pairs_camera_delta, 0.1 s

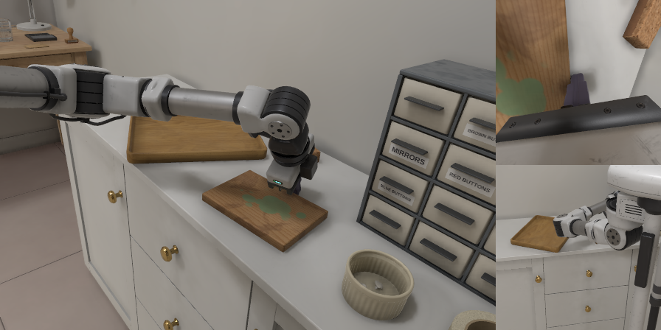R 95 47 760, 16 57 81, 46 -77 45, 0. Camera 427, 9 -87 -49

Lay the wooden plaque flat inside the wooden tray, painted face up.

position x=-19 y=+8 z=-16 rotation rx=-0.2 ry=-0.2 rz=+0.2
